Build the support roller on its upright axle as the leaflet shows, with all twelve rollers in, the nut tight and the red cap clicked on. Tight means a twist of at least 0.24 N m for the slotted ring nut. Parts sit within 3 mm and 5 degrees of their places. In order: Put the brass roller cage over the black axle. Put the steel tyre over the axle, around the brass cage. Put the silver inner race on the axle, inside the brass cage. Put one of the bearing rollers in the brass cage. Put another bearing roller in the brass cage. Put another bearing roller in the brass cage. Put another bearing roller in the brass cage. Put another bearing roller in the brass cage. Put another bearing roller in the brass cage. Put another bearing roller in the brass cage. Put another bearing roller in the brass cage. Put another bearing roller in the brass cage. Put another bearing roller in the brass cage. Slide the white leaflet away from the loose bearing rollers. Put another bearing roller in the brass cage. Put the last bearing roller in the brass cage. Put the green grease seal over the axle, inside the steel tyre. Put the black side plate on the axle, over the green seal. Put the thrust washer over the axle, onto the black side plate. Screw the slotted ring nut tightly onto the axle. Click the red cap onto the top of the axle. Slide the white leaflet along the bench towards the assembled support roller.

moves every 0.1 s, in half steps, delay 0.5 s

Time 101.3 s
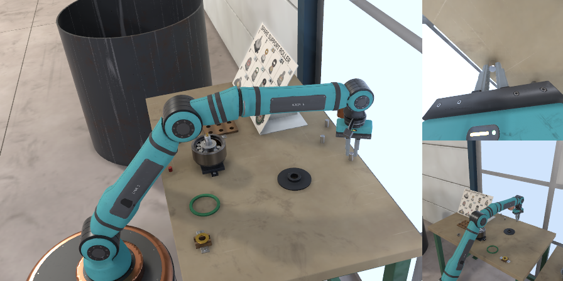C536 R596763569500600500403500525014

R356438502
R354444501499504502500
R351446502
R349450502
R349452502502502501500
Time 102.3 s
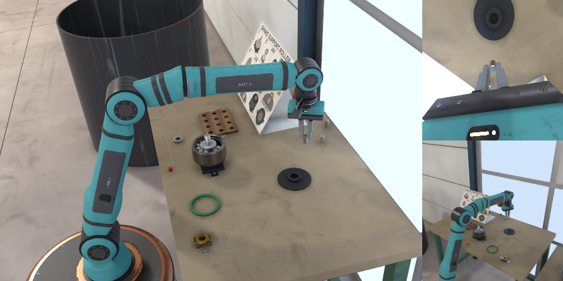C536 R554740570500600500404501527014

R345476502
R344480500499502502500
R344488500500502500500
R346502501500504500500
R349520502
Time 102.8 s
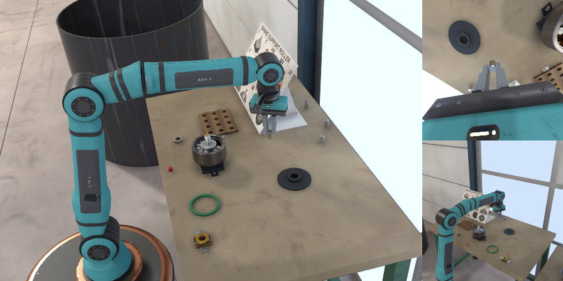C536 R525733569501600500404501529014

R371538501
R407552500
R443550500
hold
hold
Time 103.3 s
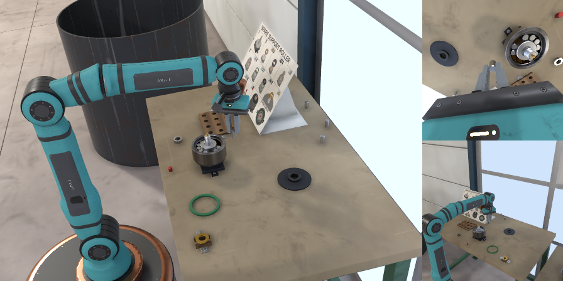C536 R495730569501600500405501530014

hold
R496498499
hold
hold
R498508499
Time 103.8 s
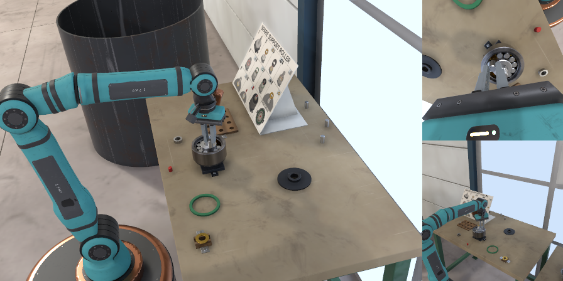C536 R477739570500600500405500531014

R498520499
R498530499
R498534499
R498528499
R498520499
R498512499
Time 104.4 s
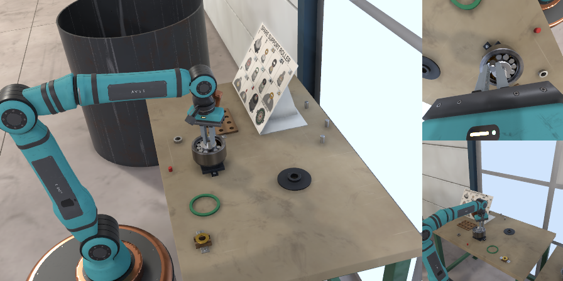C536 R477740570500600500405500531014

hold
hold
hold
hold
R498498499500502500510
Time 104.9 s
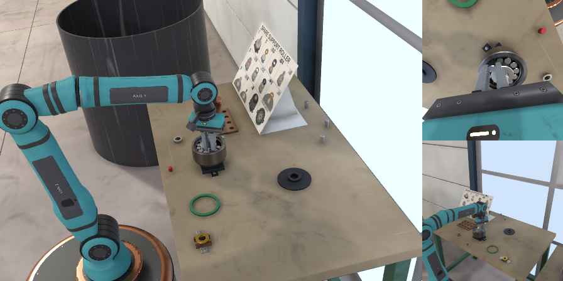C536 R477745569500600500405500531014

R498498499500502500508
hold
R498498499500500500500
R503488499
R512474496
R537464485
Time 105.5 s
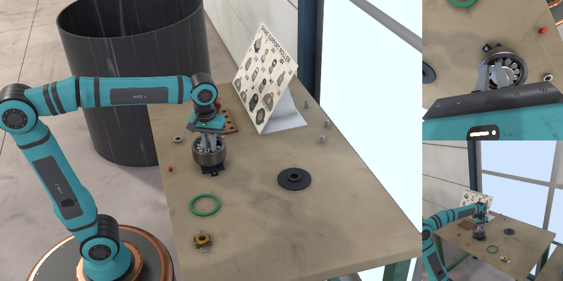C536 R477746569500600500405500531024

R568464472500502500500
R600472460
R621484454500504500500
R632494454500504500508
R635500457
R639506465
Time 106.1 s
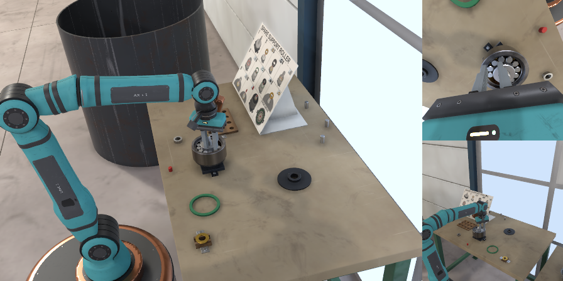C536 R479743569500600500405500531022

R640508473498502499500
R642512487
R642514499498504499500
R640518516
R635520531501504498500
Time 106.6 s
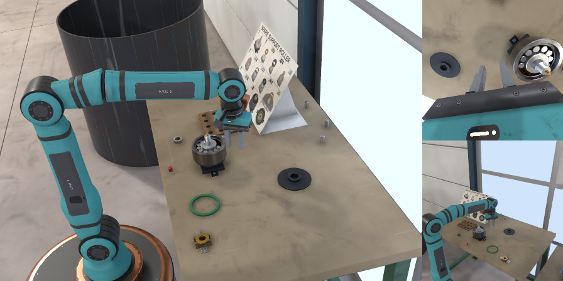C536 R501740561500600500406499534030

R629522548
R624524563501502498500
R617526578501502498500
R612526587
R603528596501504498500
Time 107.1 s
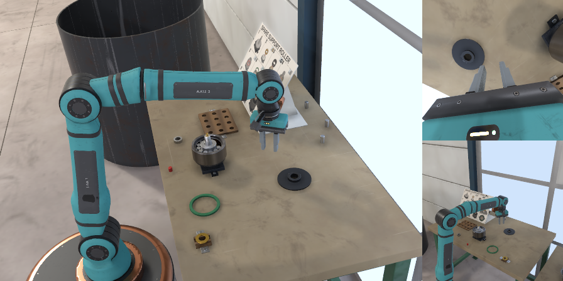C536 R529743559499600500406499535030

R597528600
R591532605
R587534605500502500500
R575536595500502500500
R560536577
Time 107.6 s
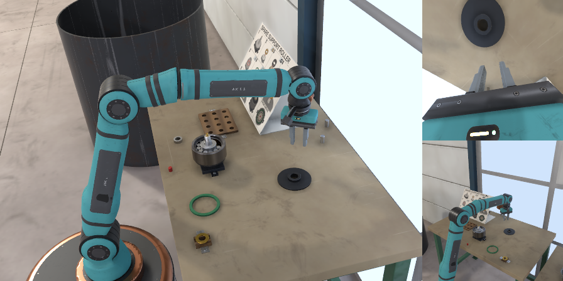C536 R553748571499600500407499537030

R539528553501502498500
R521516530
R508506513
hold
hold
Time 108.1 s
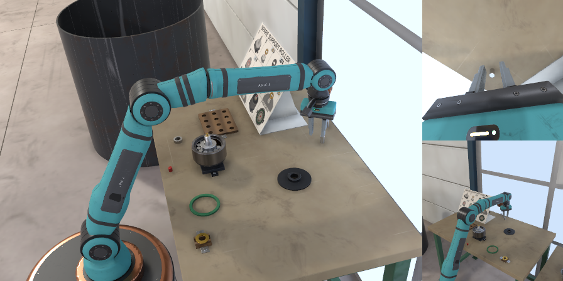C536 R572754590499600500408499539030

hold
R498508499
R498518499
R498524499
R498524499
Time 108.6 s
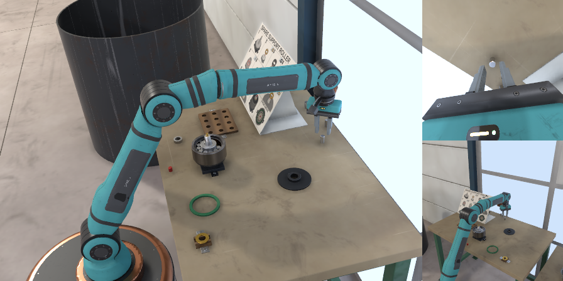C536 R577758597500600500408500540030

R498516499
R498508499
hold
R498500499
R498498499500500500470
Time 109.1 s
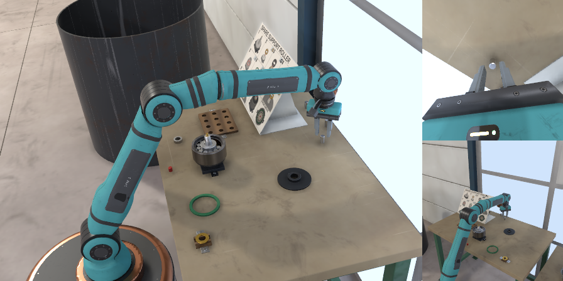C536 R577761597500600500408500540030

hold
hold
hold
R498492499
R496464499500504500500
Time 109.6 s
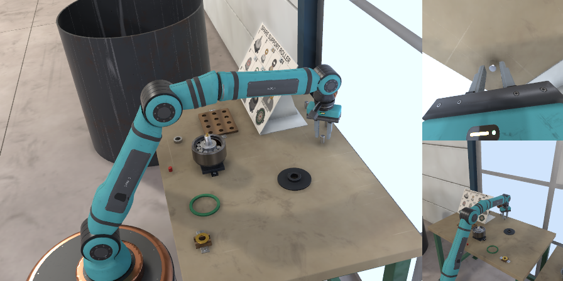C536 R577763597500600500408500540030

R494430498500508500500
R491392497500516500500
R482366496500520500500
R470354494500524500500
R455352491500526500500
R436358489500526500500
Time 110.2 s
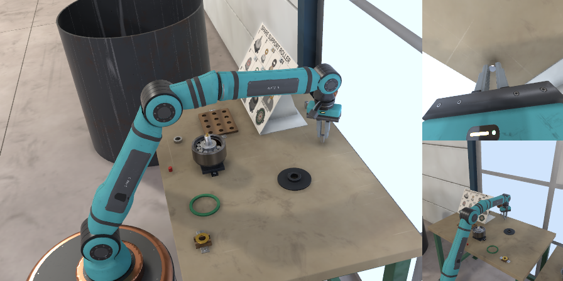C536 R577761597500600500408500540014

R418368485500526500500
R398386482500526500500
R381406479500526500500
R365430475500526500500
R355450472500524500500
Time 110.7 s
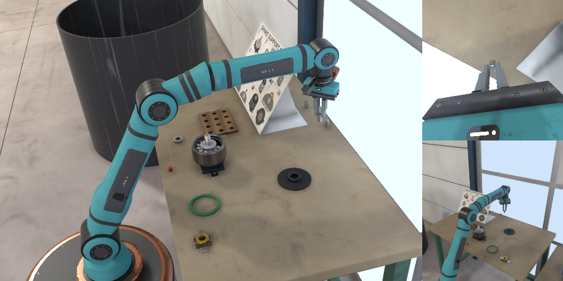C536 R572736596500600500415500553014

R351472473500524500500
R347490471500526500500
R347508471500526500500
R347520471500526500500
R351532473499526502500
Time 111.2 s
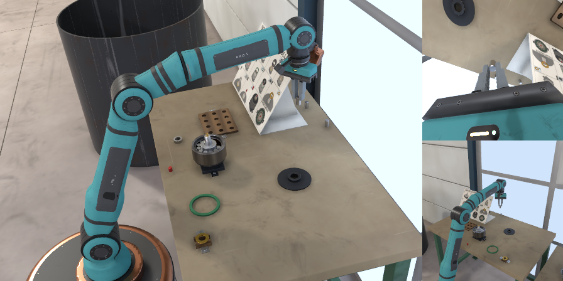C536 R552717593500600500426500567014

R353542473499526502500
R357552475499526502500
R358562475500524500500
R365572475500524500500
R377578477502524501500
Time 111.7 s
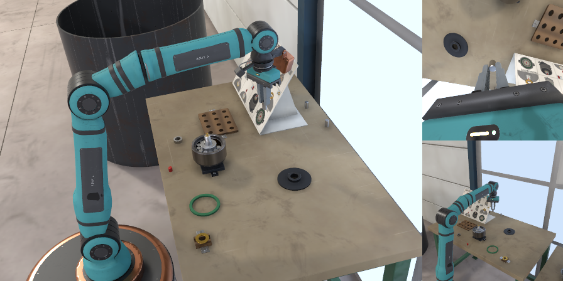C536 R522716587501600500438500579014

R401576481502522501500
R429568486500518500500
R458546492
hold
hold
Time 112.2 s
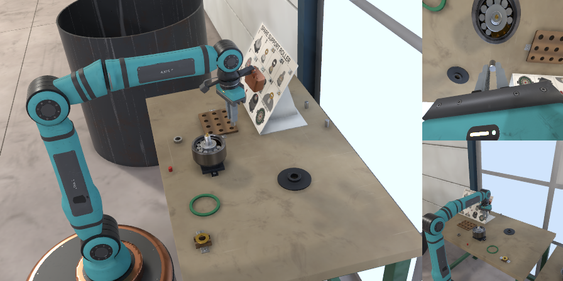C536 R495728582500600500453500588014

R496500499
hold
hold
R498508499
R498520499
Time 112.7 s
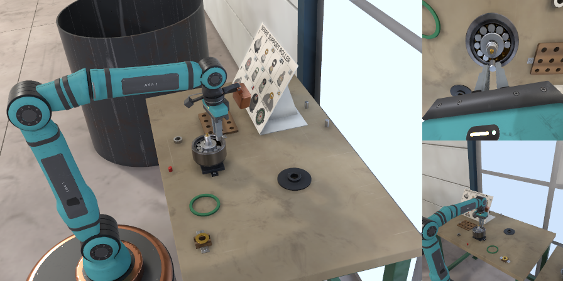C536 R484739580500600500461500592014

R498530499
R498532499
R498526499
R498520499
R498512499
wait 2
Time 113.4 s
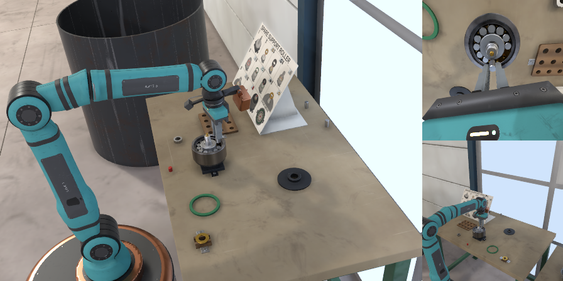C536 R484742580500600500461500592014

hold
hold
R497498501500500500510
R497498501500500500508
hold
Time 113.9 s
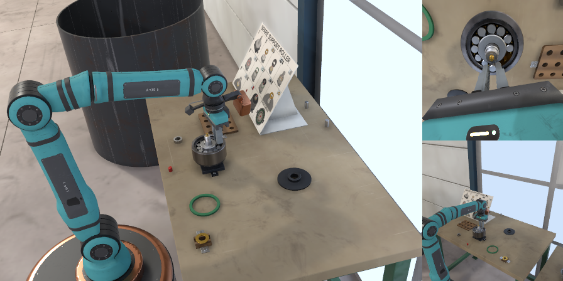C536 R484746580500600500461500592014

hold
R504486501506496502500
R510468508514492503500
R522454516523484506500
R536452525532478506500
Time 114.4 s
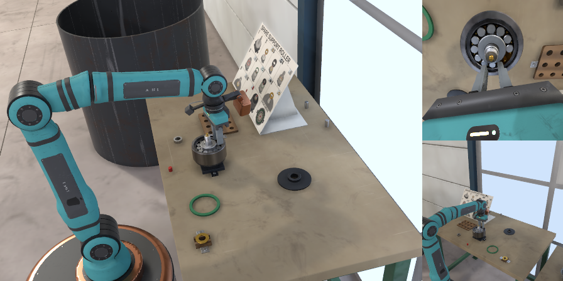C536 R484746580500600500461500592022

R549458531537474508500
R558464534542474508500
R561468538542474506513
R565470539543474504500
R565474539544474502500
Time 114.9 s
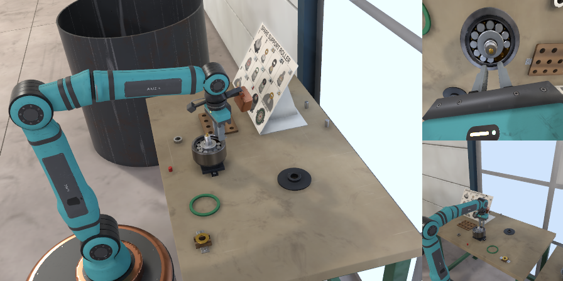C536 R486742582498600507457493590022

R565476539544474502500
R565476539544476500500
R565478539544476500500
R567478540547476499500
R567480540547478497500
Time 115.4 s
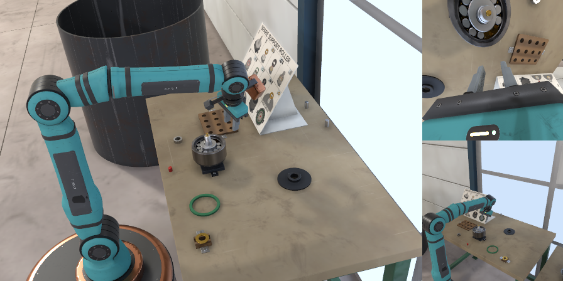C536 R497735589490594532443468575035

R567480540546478495500
R567480540546480495500
R568480538547482493500
R568482538547482493500
R568482538547484491500
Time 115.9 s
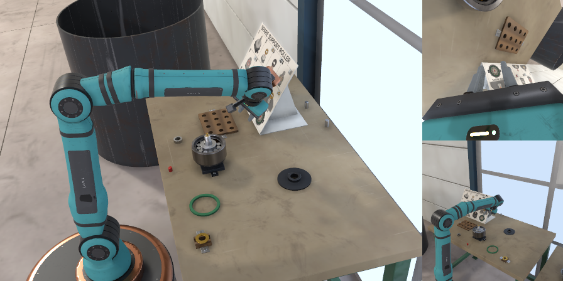C536 R511731597482581556432449552035

R567482540547484491500
R567482540547486491500
R568482538548488489500
R568484538548488489500
R568484538549490487500
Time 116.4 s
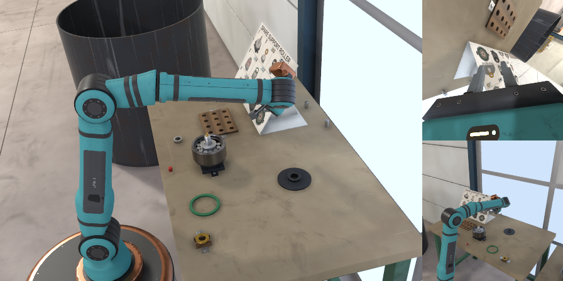C536 R524728604476561575424440525035

R565488539548492489500
R559492537546494488500
R545494530537496491500
R527496520
hold
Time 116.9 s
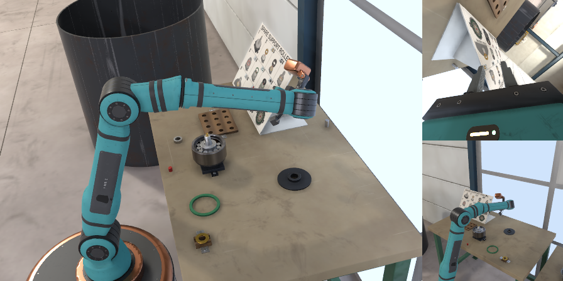C536 R538725611472537589419442499035

R501496504504500499500
hold
hold
hold
hold
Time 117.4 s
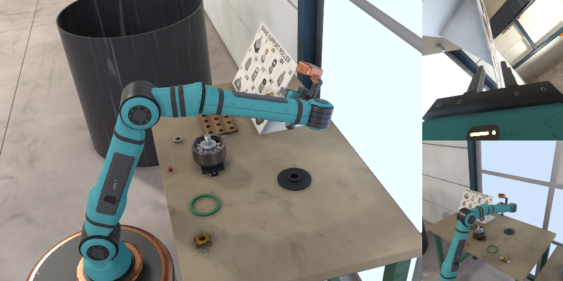C536 R548724617470516594415450482035

R492500516
R487502533
R480506552
R479508561
R481506555
R485504544500500500477
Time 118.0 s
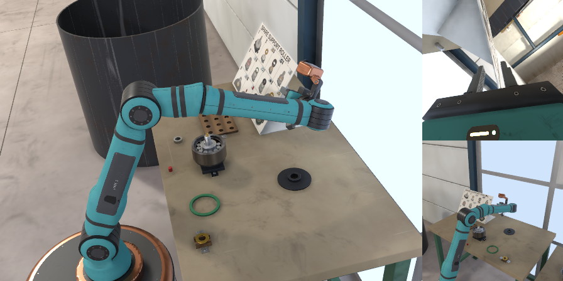C536 R548724618470515594415450481035

R489500526
R493500515
hold
R497498503
hold
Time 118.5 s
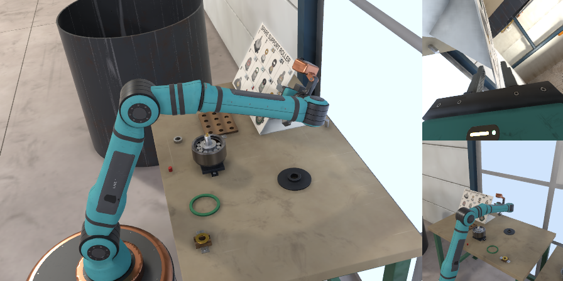C536 R545725626470515594416450481035

R498496499500500500488
hold
hold
hold
R496498507500498500500
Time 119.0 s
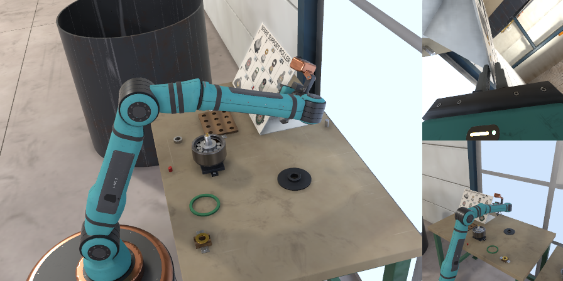C536 R544726630470515594416450481012

R492496518500494500500
R488496536500486500500
R482496553500480500500
R480496565500476500500
R478498573500474500500
R476496576500474500500
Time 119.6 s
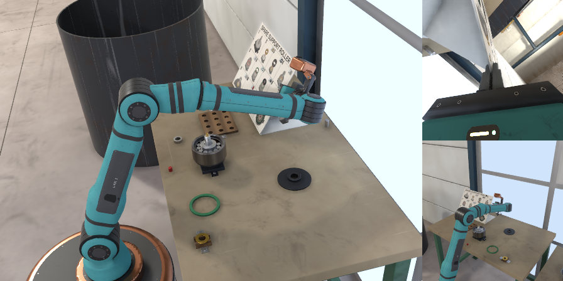C536 R544725630470515594416450481003

R474496576500474500500
R474496578500474500500
R474498578500474500500
R476496576500474500500
R478498573500476500500
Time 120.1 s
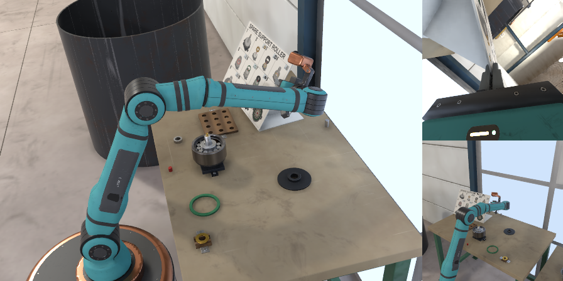C536 R541725640459515590418450471003

R479496561500480500500
R481498549500486500500
R487496532500490500500
hold
hold
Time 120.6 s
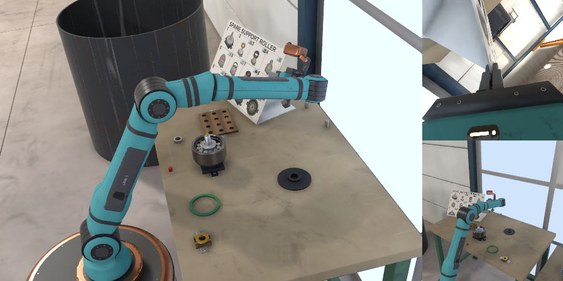C536 R536725655443515581425450457003

hold
hold
hold
hold
hold
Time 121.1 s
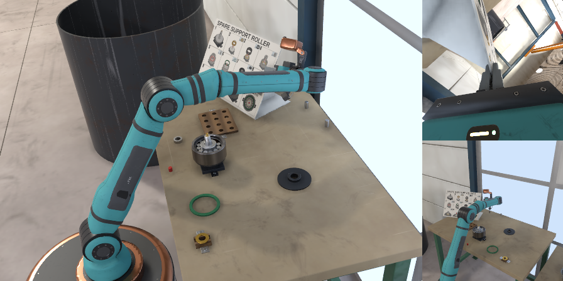C536 R534725664435515575430450449003

hold
R499496497500500500527
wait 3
R509494486
R527490465
R543486447497500497500
R551484441492500493500
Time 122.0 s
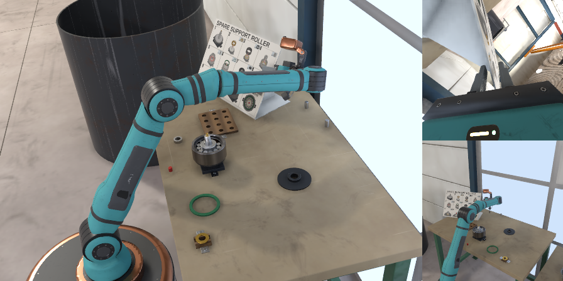C536 R534725664435515575430450449030

R550488453481500487500
R549498468473502480500
R549512485464502475500
R548524495461502472500
R548532501459502471500
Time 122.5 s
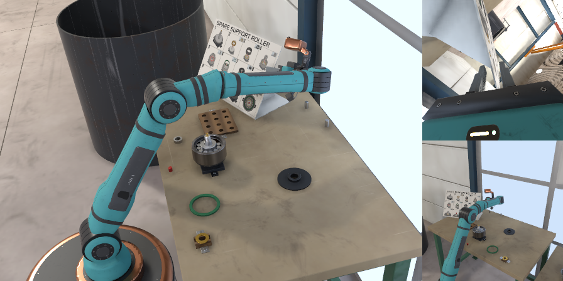C536 R538724659435516575430450450030

R546536503459502471500
R544540502459504471500
R543542504460504469500
R541542503460504469500
R540544505458504469500
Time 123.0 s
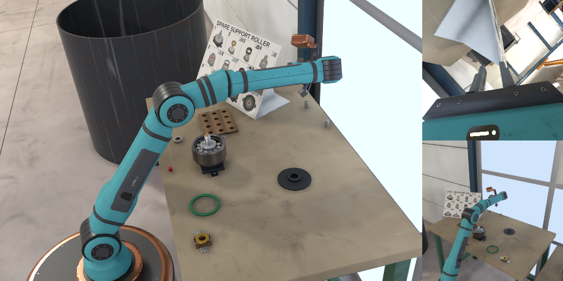C536 R548726655440539569422451460030

R539546505458506469500
R537544502460506469500
R535544501460506468500
R535546501460504468500
R535546501460506468500
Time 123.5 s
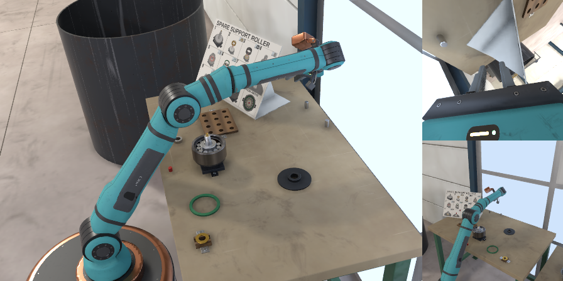C536 R557734656451567556413458474030

R534546501460506468500
R532546500460506468500
R530548500460506468500
R526548498462506468500
R521548494462506468500
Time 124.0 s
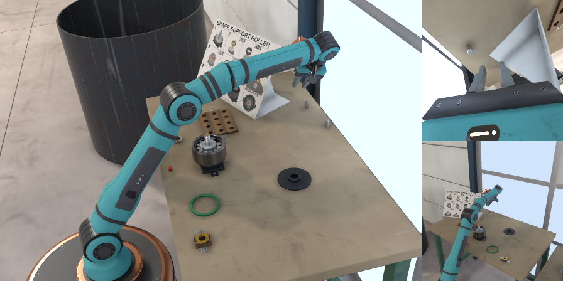C536 R564744657469588535405472487030

R515538494469504473500
hold
R501508496
hold
hold
